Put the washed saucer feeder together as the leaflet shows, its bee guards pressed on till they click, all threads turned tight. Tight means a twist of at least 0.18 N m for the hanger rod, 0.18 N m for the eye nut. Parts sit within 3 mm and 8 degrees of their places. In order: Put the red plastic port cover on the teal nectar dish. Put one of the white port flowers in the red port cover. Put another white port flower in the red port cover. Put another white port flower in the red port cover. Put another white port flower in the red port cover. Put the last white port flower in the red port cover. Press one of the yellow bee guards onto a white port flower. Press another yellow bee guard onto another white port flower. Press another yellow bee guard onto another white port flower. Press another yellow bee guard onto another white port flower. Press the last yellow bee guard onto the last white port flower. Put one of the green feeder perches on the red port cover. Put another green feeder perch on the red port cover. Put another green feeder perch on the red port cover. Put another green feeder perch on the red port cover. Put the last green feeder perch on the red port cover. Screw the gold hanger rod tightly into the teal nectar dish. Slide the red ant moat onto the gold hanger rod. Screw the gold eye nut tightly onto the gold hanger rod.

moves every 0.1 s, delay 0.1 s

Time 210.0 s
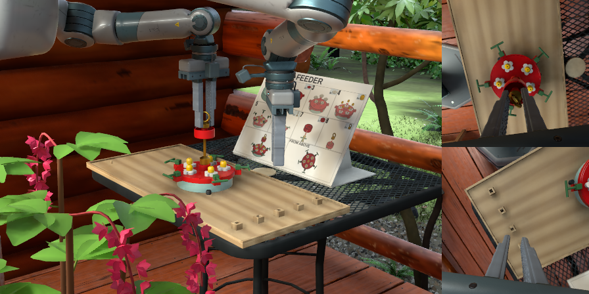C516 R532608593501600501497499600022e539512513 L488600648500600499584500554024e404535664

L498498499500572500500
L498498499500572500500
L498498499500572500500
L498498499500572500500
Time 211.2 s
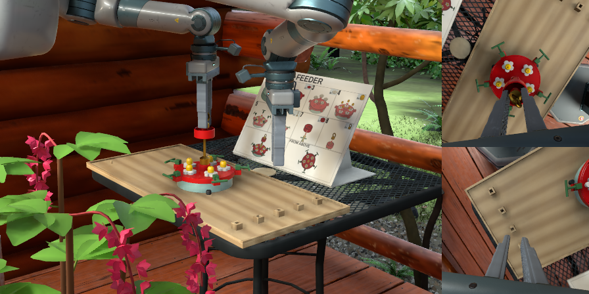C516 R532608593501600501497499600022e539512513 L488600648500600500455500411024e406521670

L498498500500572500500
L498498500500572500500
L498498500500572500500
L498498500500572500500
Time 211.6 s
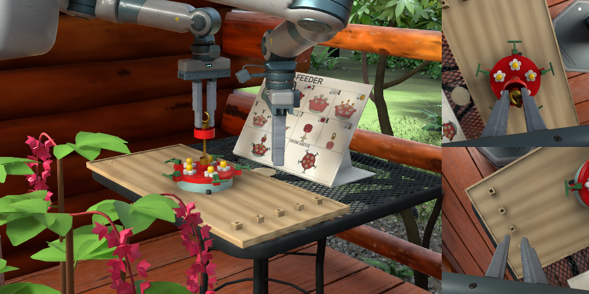C516 R532608593501600501497499600022e539512513 L488600648500600500407500463024e407519670

L498498500500572500500
L498498500500572499500
L498498500500572499500
L498498500500572499500
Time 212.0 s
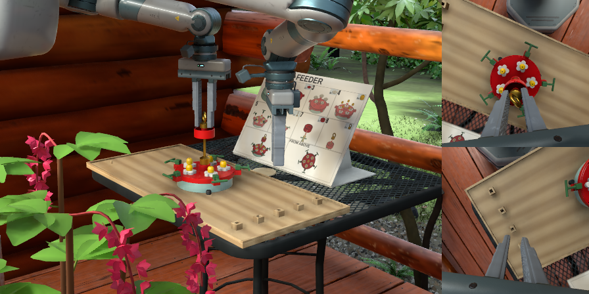C516 R532608593501600501497499600022e539512513 L488600648500600499410500544024e407516670

L498498500500572499500
L498498500500560500500
L499498500500537500500
hold
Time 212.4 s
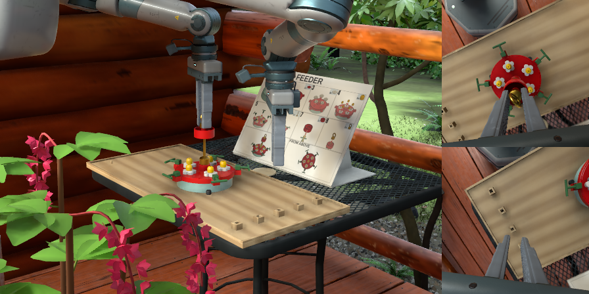C516 R532608593501600501497499600022e539512513 L488600648500600499470501596024e408514671

hold
hold
hold
L499498500500477499518e500504499
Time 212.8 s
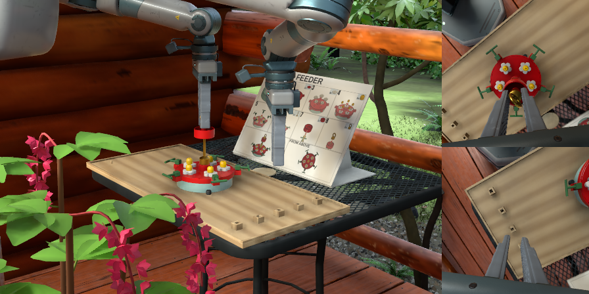C516 R532608593501600501497499600022e539512513 L488600648500600499484501599024e408513670

L498498500501454500500
L498498500500436500500
L498499499500430500500
L499499499500429500500
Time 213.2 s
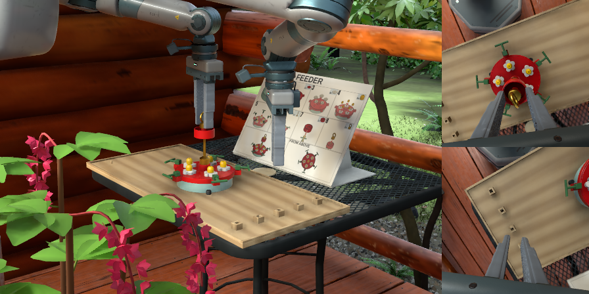C516 R532608593501600501497499600022e539512513 L488600648500600500447500585042e408514671

L498499499500428500500e500511497
L498499499500428500500
L498499499500428500500
L499499500500428500500
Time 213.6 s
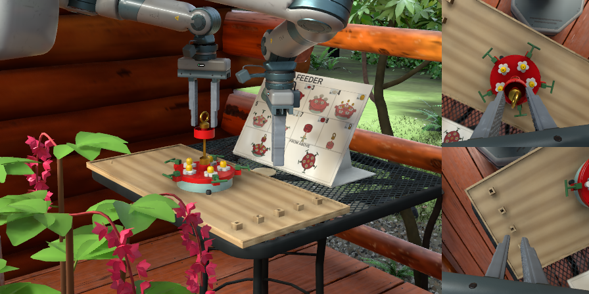C516 R532609593501600501497499600022e539512513 L488600648500600500400500507042e407518670

L499499500500428500500
L499499499500428500500
L498499499500428500500
L498499499500428500500
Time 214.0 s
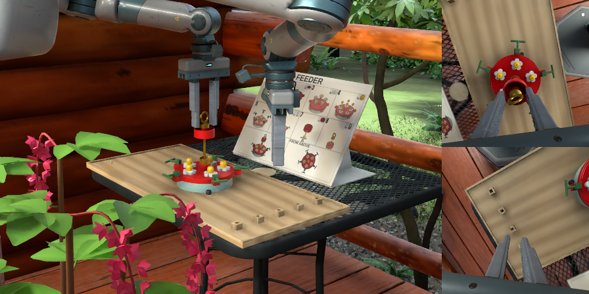C516 R532608593501600501497499600022e539512513 L488600648500600499421500439042e406520670

L499499500500428500500
L499499499500428500500e500513494
L499499500500428500500
L498499499500428500500
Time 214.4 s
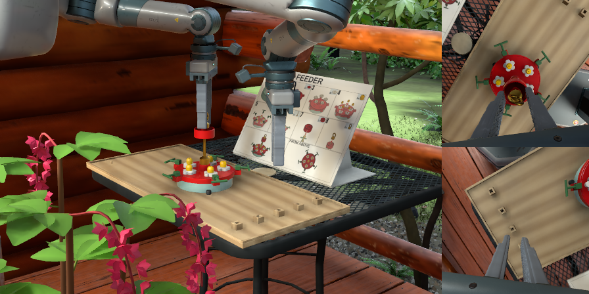C516 R532608593501600501497499600022e539512513 L488600648500600499493499400042e406523669

L498499500500428500500
L498499500501429500500
L499499500500429501500
L499499499500428501500
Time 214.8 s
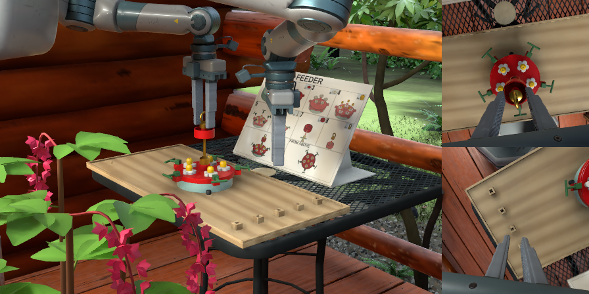C516 R532608593501600501497499600022e539512513 L488600648500600499569499428042e405527668

L499499499500428500500
L498499499501428500500e500517491
L498499500501428500500
L498499500500428500500
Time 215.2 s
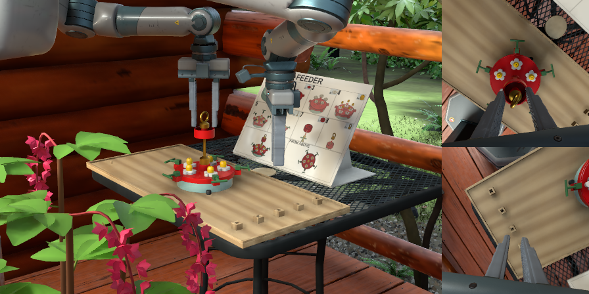C516 R532608593501600501497499600022e539512513 L488600648500600500600500503042e404531666

L499499500500432500500
L499499499500451500500
hold
hold
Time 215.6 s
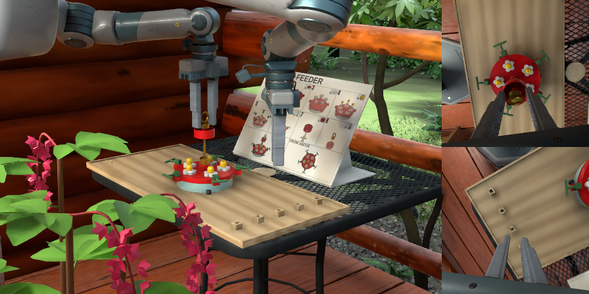C516 R532608593501600501497499600022e539512513 L488600648500600500570500571042e404537664

L498499500500498500500
hold
hold
L498499500500522500470
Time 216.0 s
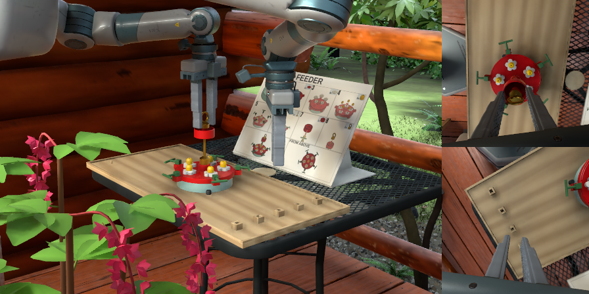C516 R532608593501600501497499600022e539512513 L488600648500600500564500577042e404537663

L499499500500544500500
L499499500500561500500
L499499500500566500500
L499499500500567499500
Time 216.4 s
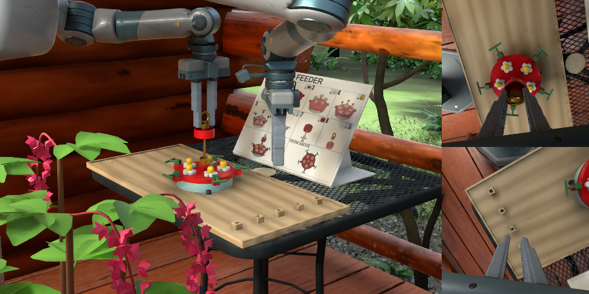C516 R532608593501600501497499600022e539512513 L488600648500600500588500547031e404534665

L498499500500568499500
L498499500500568499500
L498499500500568499500
L498499500500568499500
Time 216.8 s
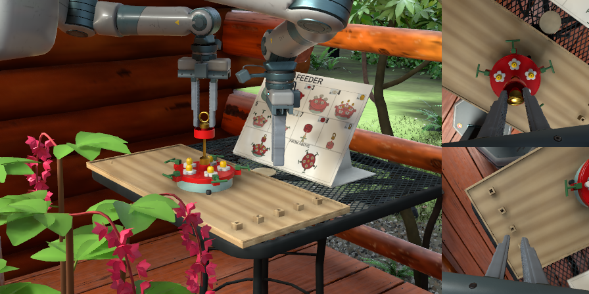C516 R532608593501600501497499600022e539512513 L488600648500600499596500471030e405529667

L498499500500568499500
L498499500500568499500
L498499500500568499500
L498499500500568500500
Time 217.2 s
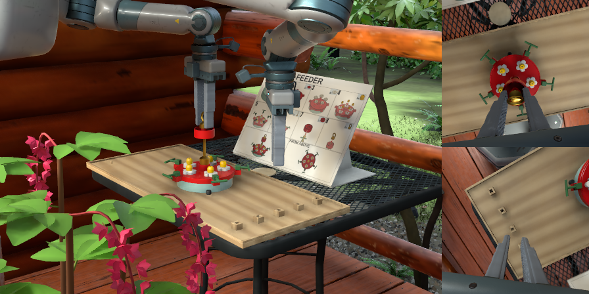C516 R532608593501600501497499600022e539512513 L488600648500600500538500408030e406524669

L498499500500568500500
L498499500500567500500e503494499
L498498500500567500500
L498498500500568500500
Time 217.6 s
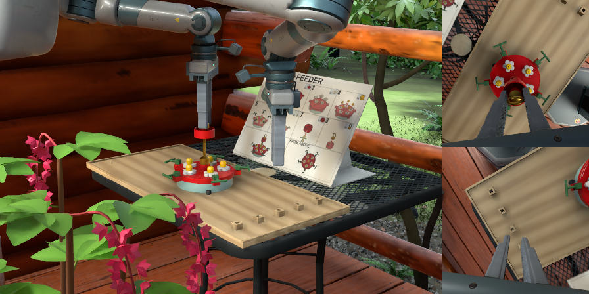C516 R532608593501600501497499600022e539512513 L488600648500600500462500408030e406521670

L498498500500567500500
L498499500500563499500
L498499501500557500500
L498499501500548500500
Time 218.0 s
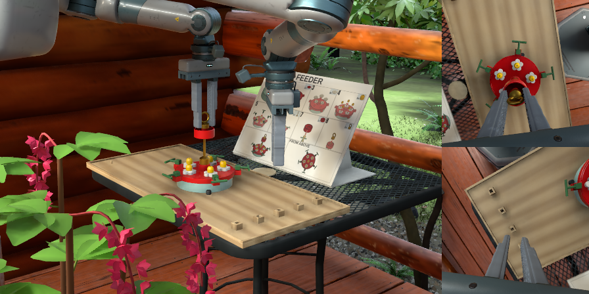C516 R532608593501600501497499600022e539512513 L488600647500600500412500452030e407519670

L498500501500541500500
L498500501500536499500
L498500501500534499500
L498500501500534499500
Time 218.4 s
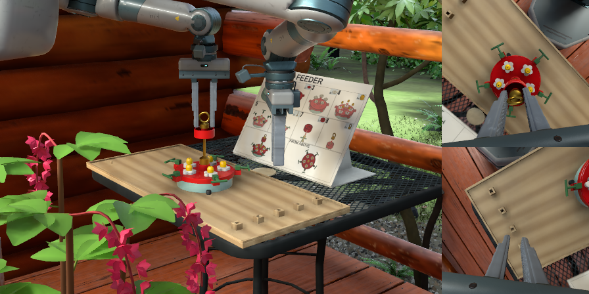C516 R532608593501600501497499600022e539512513 L488600647500600499400500502030e407517670

L499500501501534499500
L499500501501534500500
L499500501501532500500
L499500501500523500500
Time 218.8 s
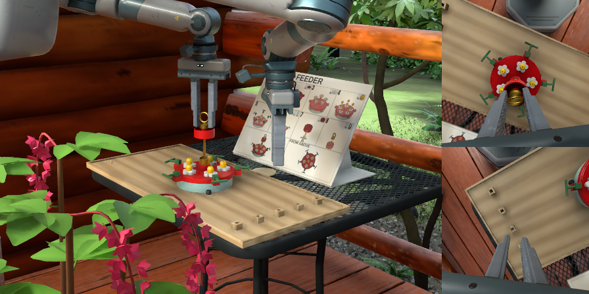C516 R532608593501600501497499600022e539512513 L488600647500600500408500540030e407516670

hold
hold
L498500500
hold
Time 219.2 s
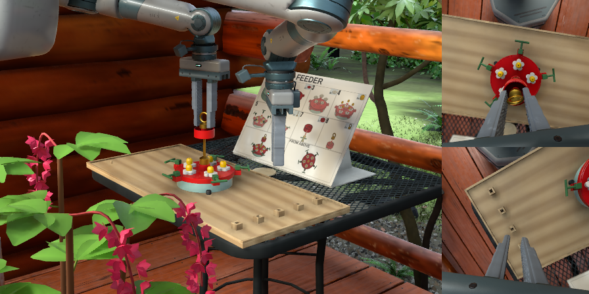C516 R532608593501600501497499600022e539512513 L488600648500600499418500557031e407515670

hold
L498500500500511500500
L498500500500521500500
L498500500500529500500
L498500499501529500500
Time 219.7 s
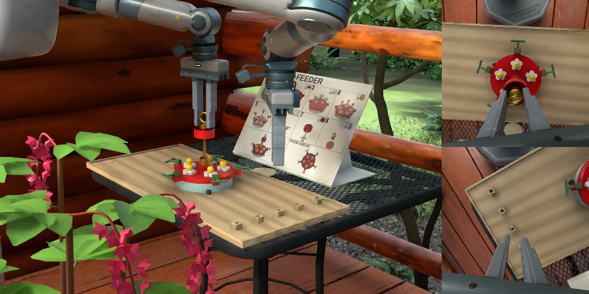C516 R532608593501600501497499600022e539512513 L488600648500600499427500568031e407515670

L498500499501521500500
hold
L498499500500504500500
hold
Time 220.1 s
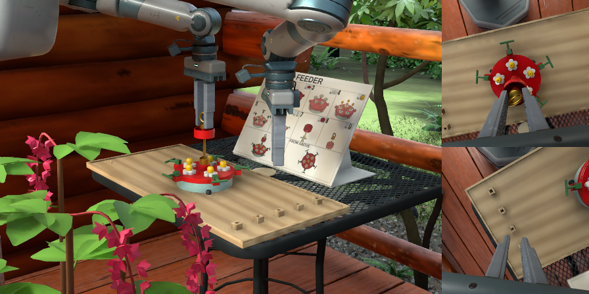C516 R532608593501600501497499600022e539512513 L488600648500600500444500583029e408514670

hold
hold
L498499500500510499500
L498499500500520499500
L498499500500528499500
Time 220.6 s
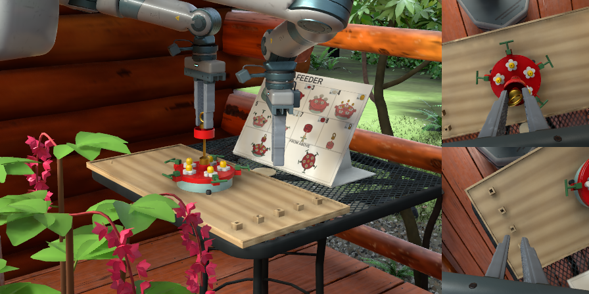C516 R532608593501600501497499600022e539512513 L488600648500600500446500584028e408514670

L498499500500529500500
L499499500500521500500
hold
L499499500
